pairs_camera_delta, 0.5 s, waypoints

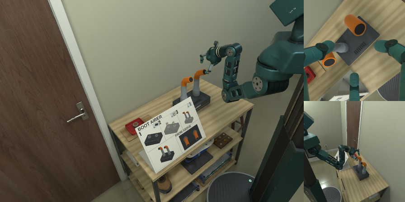R 362 -229 1226, -8 37 93, 75 64 -19, 75, tips 0 -46 152, 40 23 153, -39 23 152. Base. Camera 1009, -11 -78 -61

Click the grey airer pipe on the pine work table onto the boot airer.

position x=+2 y=+4 z=-6 rotation rx=+1.0 ry=-0.6 rz=-0.4 thumb thumb_x=+0 thumb_y=+0 thumb_z=+0 index index_x=+0 index_y=+0 index_z=+0 middle middle_x=+0 middle_y=+0 middle_z=+0 | base forward=+0 left=+0 turn_left=+0.0
